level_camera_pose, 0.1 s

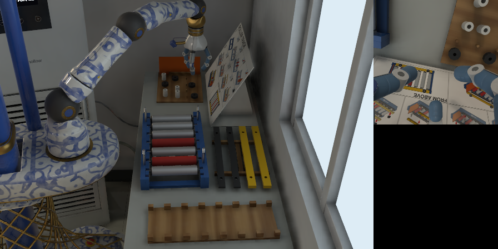R 38 890 1686, 0 100 0, 28 0 96, 50, tips 0 -33 146, 29 17 146, -28 16 147. Base. Camera 1071, 0 57 82, 100 0 0
R510723672500600500528500596050t500500500i500500500m500500500 B500500500

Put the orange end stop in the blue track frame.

R510722671500600500528500596050m500500499 B502515519
